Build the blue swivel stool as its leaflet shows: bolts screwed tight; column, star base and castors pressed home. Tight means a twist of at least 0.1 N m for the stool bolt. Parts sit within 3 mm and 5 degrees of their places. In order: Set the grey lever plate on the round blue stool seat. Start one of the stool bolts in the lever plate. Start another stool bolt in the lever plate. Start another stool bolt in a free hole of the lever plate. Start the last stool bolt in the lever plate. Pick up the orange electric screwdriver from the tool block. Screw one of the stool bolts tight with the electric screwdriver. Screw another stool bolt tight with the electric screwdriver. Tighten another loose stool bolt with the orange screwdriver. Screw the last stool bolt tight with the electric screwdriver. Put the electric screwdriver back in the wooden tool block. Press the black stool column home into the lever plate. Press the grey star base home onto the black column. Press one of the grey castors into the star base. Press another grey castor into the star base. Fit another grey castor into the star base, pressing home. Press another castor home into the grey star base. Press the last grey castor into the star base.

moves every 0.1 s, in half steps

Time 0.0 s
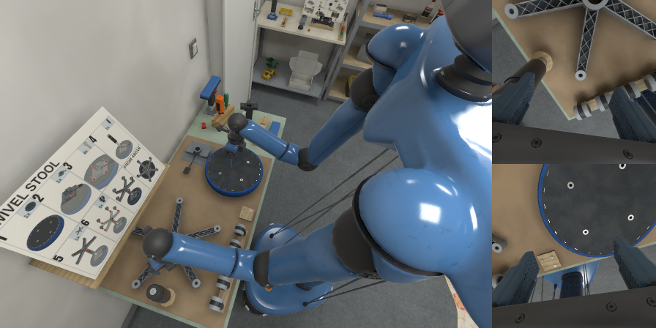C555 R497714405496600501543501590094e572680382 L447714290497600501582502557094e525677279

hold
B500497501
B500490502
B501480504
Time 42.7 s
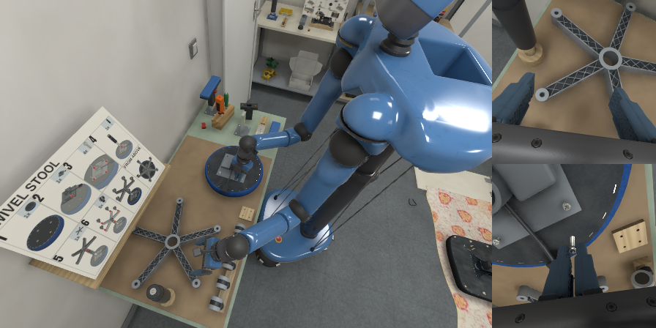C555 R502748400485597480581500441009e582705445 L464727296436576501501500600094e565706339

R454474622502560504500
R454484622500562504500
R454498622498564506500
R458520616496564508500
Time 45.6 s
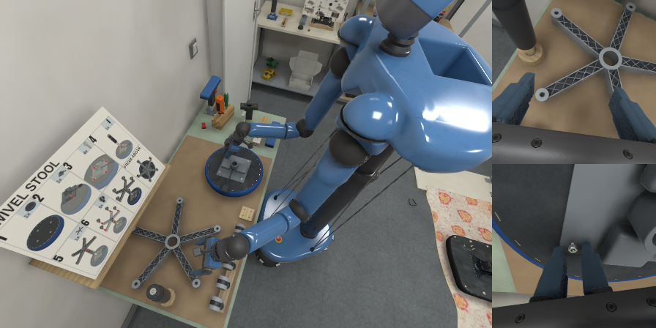C555 R486761444464593500508503400028e587706452 L464727296436576501501500600094e565706339

R502476500500504500500
R498454508500512500536
R484436531502538498500
R471430560504566496500
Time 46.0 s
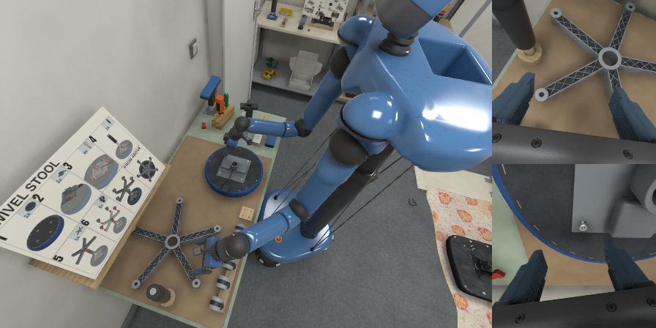C555 R484751449466594508487504401071e584706451 L464727296436576500501500600094e565706339

R468436588506582496500
R463440604508588500500
R459440610510588505500
R460442614513588511500
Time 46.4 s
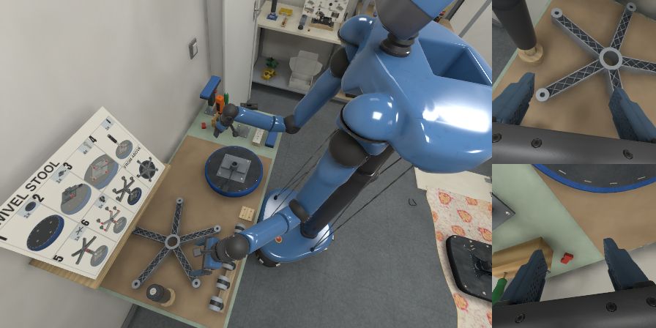C555 R476738472478592532429508430071e569702452 L464727296436577500501500600094e565706339

R464450614515584515500
R467460608515578519500
R474476585513560517500
R483488561511540513500
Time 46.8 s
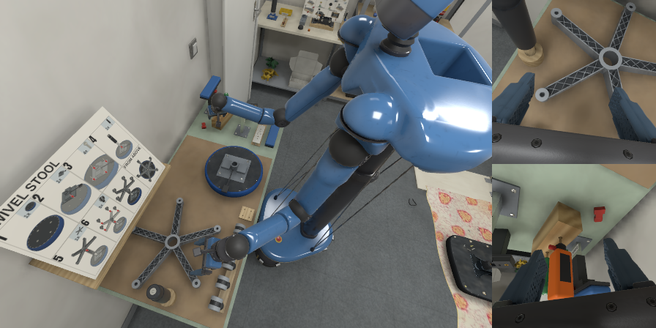C555 R469730493489586550403502475071e555695456 L464727296436576501501500600094e565706339

R494496532506520508500
R499500510
hold
hold
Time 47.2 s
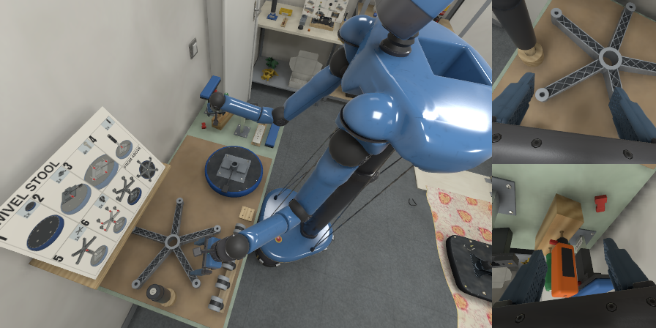C555 R468730495489585552402500480071e553694457 L464727296436576500501500600094e565706339

R500500498500500500500
R500500500
R498500508496508500500
R499500524488520503500
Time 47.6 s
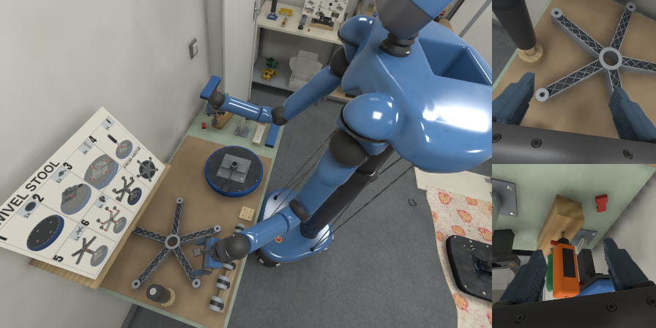C555 R468730496491586550401499485071e552693458 L464727296436576501501500600094e565706339

R496502542478534503500
R495506556470548504500
R493506562468556506500
R493504562470556504500
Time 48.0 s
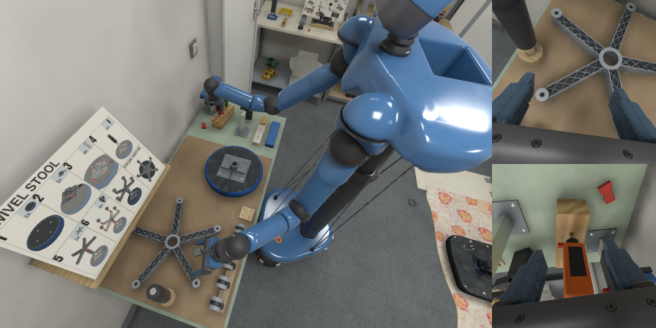C555 R467732509504595531403497522071e543685467 L464727296436576501501500600094e565706339

R497504552476548501500
R500504534482536501500
R503502518490522503500
R502498506496510502500
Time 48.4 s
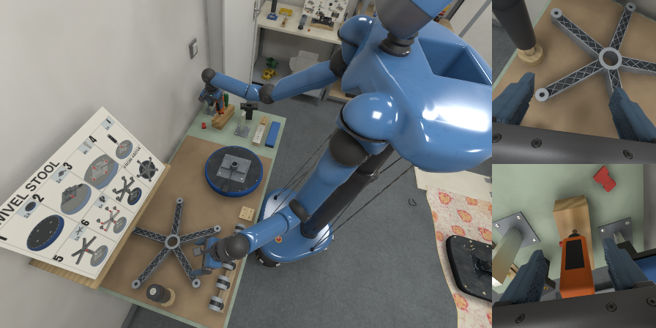C555 R467733515509598518411500545071e536676477 L464727296436576500501500600094e565706339

R502500500500502500500
R500500500
hold
hold
